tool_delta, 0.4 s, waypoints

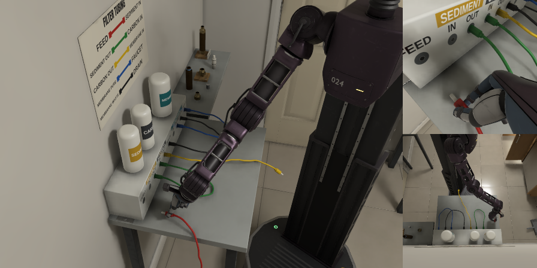R -99 996 723, -38 85 -36, -5 37 93, 2, tips 22 29 105, 15 50 107, 5 38 52, -8 36 47, -18 35 42. Base. Camera 1851, 0 67 75, 100 0 0

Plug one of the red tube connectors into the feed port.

R500500500500500500498t497517494i501484494m500500500r500499500l500499501 B500500500
